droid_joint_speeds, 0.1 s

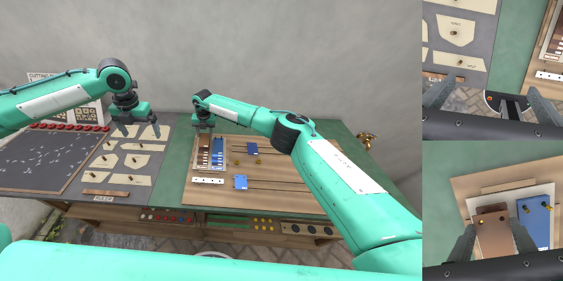R joints 80 -4 -90 49 -98 84 54, 700 84 897, 0 -1 -100, 0 -100 1, 53. L joints 91 59 -81 116 95 -99 58, 509 286 1073, 0 0 -100, 0 -100 0, 110. Torso joints 658. Base. Camera 136 8 1449, 69 5 -72, 7 -100 0

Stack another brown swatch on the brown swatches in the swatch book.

[-0.03, 0.00, -0.01, -0.02, -0.01, -0.03, -0.02, 0.62, 0.00, 0.00, 0.00, 0.00, 0.00, 0.00, 0.00, 0.00, 0.000, 0.000, 0.000, 0.00]
